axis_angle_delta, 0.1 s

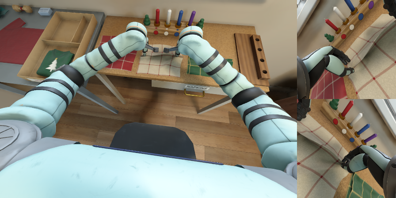R 583 -82 797, 0 0 -100, 100 -6 0, 0, tips 13 36 102, 18 47 104, 3 48 104. L 588 92 792, 0 0 -100, -100 0 0, 20, tips 12 -22 104, 18 -55 105, 3 -56 105. Base. Head 7 59. Camera 167 9 1259, 31 6 -95, 12 -99 -3

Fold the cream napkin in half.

right position: 0.0 0.0 0.8; gripper: 0.0; thumb: 0.1 0.3 -0.1; index: 0.0 -0.3 -0.1; middle: 0.0 0.0 0.0
left position: -0.1 -0.1 0.3; gripper: 2.9; thumb: 0.0 0.4 0.0; index: 0.0 -0.5 0.0; middle: 0.0 -0.4 0.0
base: 0.0 0.0 0.0
